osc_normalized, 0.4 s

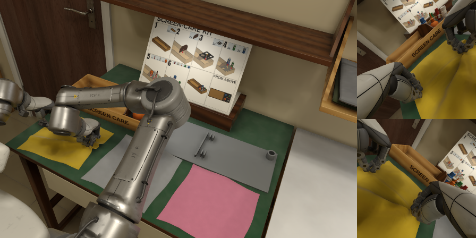R 513 102 16, 0 0 -100, 100 7 0, 0, tips 19 51 131, 25 60 135, 7 55 132, -11 47 60. L 530 289 17, 0 0 -100, -97 24 0, 0, tips 18 -47 134, 26 -60 136, 7 -55 135, -11 -43 71. Base. Camera -63 -428 800, 72 24 -65, 39 -92 9

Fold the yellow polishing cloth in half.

[0.001, 0.004, 0.023, 0.000, 0.000, 0.000, 1.00, 0.000, 0.006, -0.004, -0.002, -0.006, -0.001, 0.000, 0.000, 0.000, 0.000, 0.000, 0.000, -0.006, 0.000, 0.035, 0.000, 0.000, 0.000, 1.00, 0.003, -0.019, -0.004, 0.000, 0.031, -0.003, 0.000, 0.009, -0.001, 0.000, 0.000, 0.000, 0.000, 0.000, 0.000]
